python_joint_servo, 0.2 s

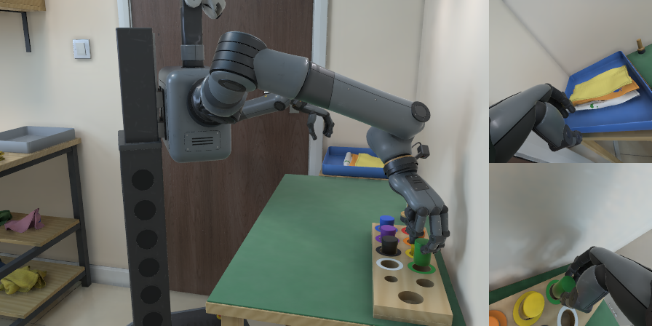R joints 65 120 -87 103 -111 67 -86, 389 -615 842, 0 -1 -100, 7 -100 1, 26, tips 16 24 124, 25 68 125, 6 64 125, -14 43 56. L joints 17 58 -20 128 32 -74 46, 571 244 876, 17 -1 -99, -99 4 -17, 37, tips 17 -20 124, 26 -73 125, 6 -73 125, -15 -73 121. Torso joints 529. Base. Camera -157 -1297 1220, 26 93 -26, 96 -27 -1
right.servo_j([1.137, 2.099, -1.520, 1.789, -1.939, 1.161, -1.497])
right.gripper.move(0.026)
right.move_thumb(0.016, 0.024, 0.124)
right.move_index(0.025, 0.068, 0.125)
right.move_middle(0.006, 0.064, 0.125)
right.move_ring(-0.014, 0.043, 0.056)
left.servo_j([0.298, 1.014, -0.345, 2.236, 0.555, -1.298, 0.810])
left.gripper.move(0.037)
left.move_thumb(0.017, -0.020, 0.124)
left.move_index(0.026, -0.073, 0.125)
left.move_middle(0.006, -0.073, 0.125)
left.move_ring(-0.015, -0.073, 0.121)
torso.move(0.529)
base.move(0.000, 0.000, 0.000)

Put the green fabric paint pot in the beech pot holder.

right.servo_j([1.135, 2.096, -1.521, 1.788, -1.941, 1.159, -1.494])
right.gripper.move(0.011)
right.move_thumb(0.017, 0.031, 0.122)
right.move_index(0.025, 0.064, 0.124)
right.move_middle(0.006, 0.061, 0.124)
right.move_ring(-0.013, 0.043, 0.056)
left.move_middle(0.006, -0.074, 0.125)
